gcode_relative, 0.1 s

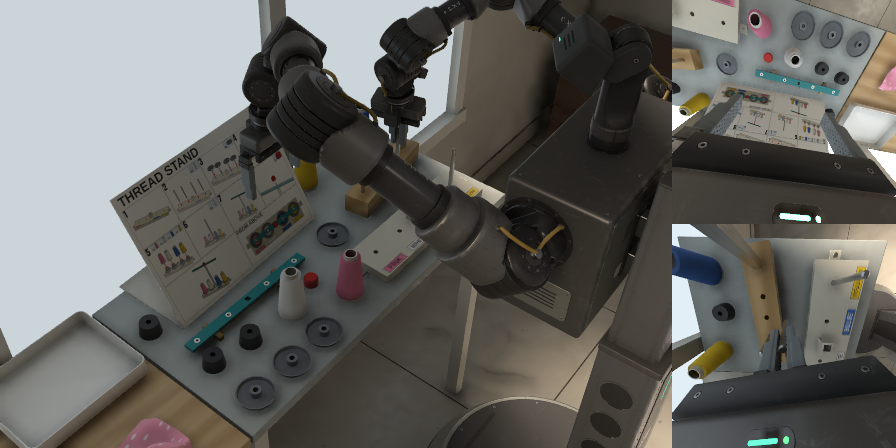R 550 -137 164, 5 -17 -98, -97 -25 -1, 9. L 545 274 319, 0 0 -100, 0 100 0, 110. Camera -302 1138 1309, 46 -57 -68, -78 -63 0

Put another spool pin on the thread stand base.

T1 G91 G1 X-21.3 Y1.5 Z-3.9 A0.0 B0.0 C0.0 S0.0
